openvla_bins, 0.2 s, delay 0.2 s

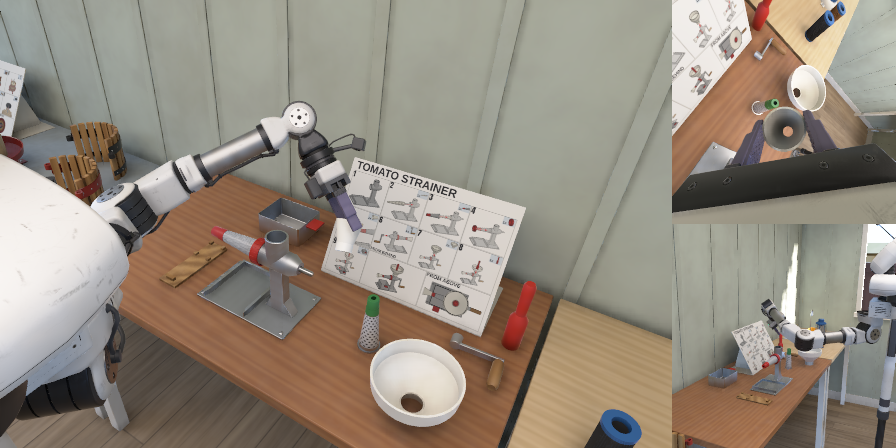R 29 1 947, 45 89 6, 21 -4 -98, 52. Base. Camera 814, 4 -82 -57

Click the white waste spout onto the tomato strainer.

93 119 138 107 89 113 98 128 128 128
